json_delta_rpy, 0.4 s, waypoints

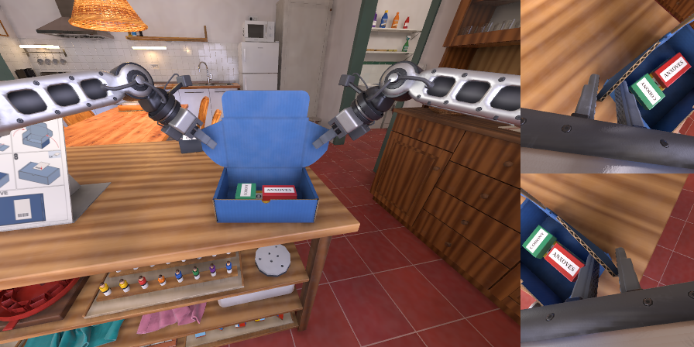R 617 -168 163, 45 49 -74, 73 -68 0, 23. L 617 142 162, 45 -49 -74, -74 -67 0, 23. Base. Head 0 30. Camera 131 0 344, 87 0 -50, 0 -100 0

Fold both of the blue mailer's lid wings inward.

{"right": {"position": {"x": -13.5, "y": 9.0, "z": 0.3}, "rotation": {"roll": -0.2, "pitch": 0.4, "yaw": -12.6}, "grip": 0.10}, "left": {"position": {"x": -13.0, "y": -8.3, "z": 0.6}, "rotation": {"roll": 0.5, "pitch": 0.6, "yaw": 12.7}, "grip": 0.09}, "base": {"forward": -0.6, "left": -0.1, "turn_left": 0.0}, "head": {"pan": -0.1, "tilt": 0.0}}
